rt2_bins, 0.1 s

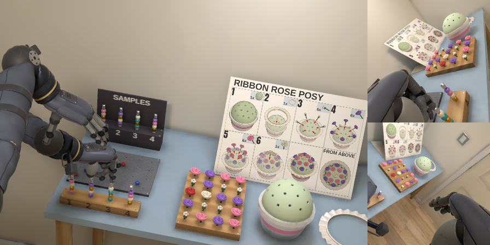R 501 -128 363, 0 0 -100, 100 0 0, 96, tips 15 -12 123, 21 106 124, 4 106 125, -13 107 122, -28 104 102. L 605 49 102, 32 8 -94, -91 -25 -33, 0, tips 21 -44 81, 17 -48 125, 6 -44 75, -10 -40 66, -22 -38 60. Camera 459 -1225 1162, 21 81 -56, 98 -17 11

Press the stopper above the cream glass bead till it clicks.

0 128 128 128 128 128 128 0 128 128 128 128 128 128 128 128 128 128 128 128 128 128 128 128 128 126 128 128 128 255 128 128 128 128 128 128 128 128 128 128 128 128 128 128 128
